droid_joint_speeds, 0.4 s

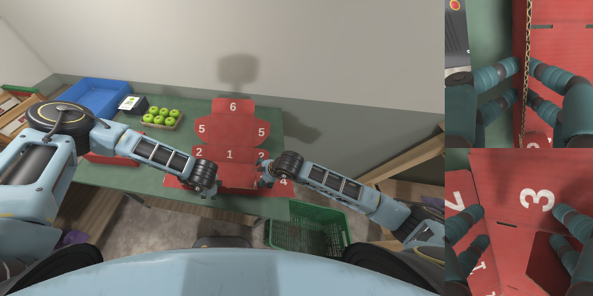R joints 22 54 -54 123 -144 72 63, 404 -172 40, 32 13 -94, -95 8 -31, 66, tips 19 -41 131, 19 41 131, -19 43 131, -19 -41 131. L joints 87 23 -120 122 -122 68 104, 334 46 60, 19 -2 -98, 98 -7 19, 0, tips 19 8 128, 19 -6 127, -19 -6 128, -19 8 128. Torso joints 770. Base. Head 0 55. Camera 122 -2 639, 58 0 -82, 0 -100 0

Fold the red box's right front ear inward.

[0.23, -0.48, -0.04, -0.37, 0.31, 0.54, -0.04, 0.40, 0.000, 0.000, 0.001, 0.000, 0.000, 0.000, 0.000, -0.003, 0.000, 0.000, -0.007, -0.001, 0.00, -0.01, 0.00, 0.00, 0.00, 0.01, 0.01, 1.00, 0.000, 0.000, 0.000, 0.000, 0.000, 0.000, 0.000, 0.000, 0.000, 0.000, 0.000, 0.000, 0.000, 0.000, 0.000, 0.000, 0.00, 0.00]
